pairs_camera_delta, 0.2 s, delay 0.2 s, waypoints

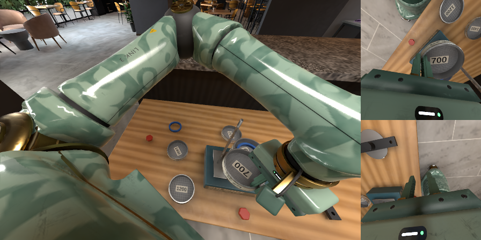R 455 312 265, 0 67 74, 1 74 -67, 30. L 186 160 287, -1 67 74, -33 -70 63, 4. Base. Camera 576, 0 -67 -74

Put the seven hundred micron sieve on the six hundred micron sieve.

R: position x=-1 y=-1 z=+0 rotation rx=-0.1 ry=+0.0 rz=-0.1 | L: position x=+48 y=-42 z=+39 rotation rx=-0.3 ry=+8.3 rz=+8.4 grip=-4 | base forward=+0 left=+0 turn_left=+0.0
